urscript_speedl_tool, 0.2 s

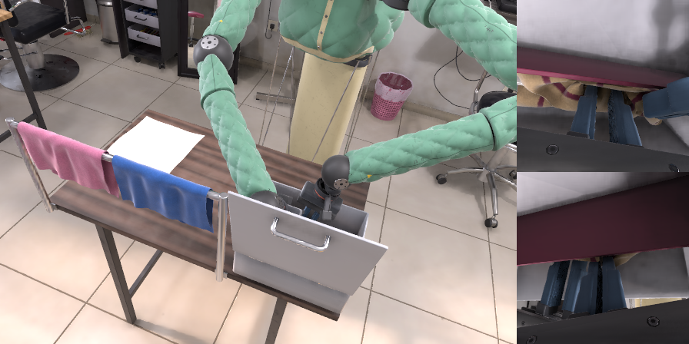R 172 805 679, 45 70 55, -86 16 49, 3. L 218 833 677, -22 98 1, -91 -21 36, 14. Camera 1653, 7 69 72, 100 -10 0

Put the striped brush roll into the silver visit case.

speedl(in_tool([0.000, 0.000, 0.000, 0.00, 0.00, 0.00]), a=5) # right
rq_move(242) # right
speedl(in_tool([0.000, 0.000, 0.000, 0.00, 0.00, 0.00]), a=5) # left
rq_move(223) # left
